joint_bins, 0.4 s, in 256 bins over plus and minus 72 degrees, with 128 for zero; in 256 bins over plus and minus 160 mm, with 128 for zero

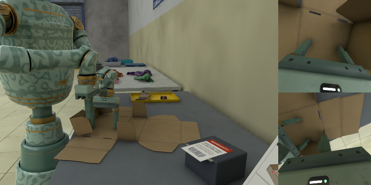R joints 62 44 -76 110 99 -109 90, 412 -193 95, 0 -1 -100, 15 -99 1, 0. L joints 37 -2 -55 79 63 -97 3, 416 -95 17, 5 -34 -94, -99 -14 0, 89. Torso joints 369. Base. Camera 825 -831 353, -31 92 -23, 95 32 0

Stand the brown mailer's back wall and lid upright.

136 111 134 94 124 131 108 0 128 128 128 128 128 128 128 208 128 128 128 128
